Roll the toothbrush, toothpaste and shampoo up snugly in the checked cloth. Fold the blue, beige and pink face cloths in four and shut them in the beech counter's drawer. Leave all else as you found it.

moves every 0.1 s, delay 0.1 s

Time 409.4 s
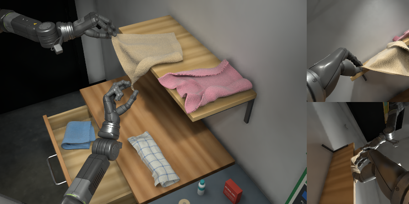C542 R476687476574454550436475572025t515527624i524567625m506567625r490540566l479539560e425711361 L459657518583553518448585488000t515463626i523452625m509449627r490457556l478458551e340659549

R504495503
R502497502
R500498501
hold
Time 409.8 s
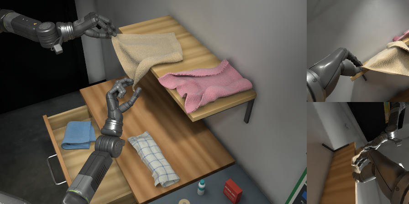C542 R478686478574455550436475572025t515527624i524567625m506567625r490540566l479539560e426710364 L459657518583553518448585488000t515463626i523452625m509449627r490457556l478458551e340659549

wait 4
Rt500506500i500495500m500496500
hold
Ri500495500m500496500
R499498500t500505500i500495500m500495500
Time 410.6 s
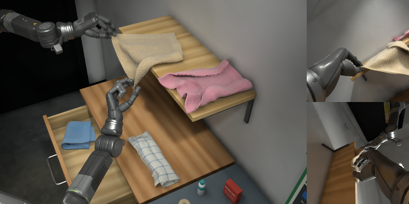C542 R478685478574455550436475572017t515531624i524563625m506564625r490540566l479539560e426710364 L459657518583553518448585488000t515463626i523452625m509449627r490457556l478458551e340659549

Rt500504500i500495500
R499498500500499499500t500504500i500495500m500495500
Rt500505500i500494500m500495500
Rt500505500i500494500m500495500
